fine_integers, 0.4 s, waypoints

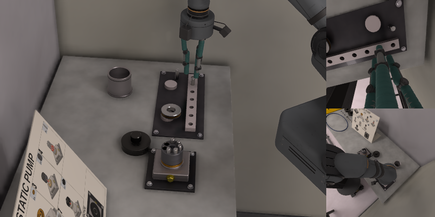R 592 128 923, 0 1 -100, 100 -8 0, 26. Camera -591 926 1880, 68 -40 -62, -49 -87 3
59189,12838,92256,-23097,-21216,-25,2645

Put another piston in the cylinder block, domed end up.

59038,12704,89550,-23182,-21328,-50,2645
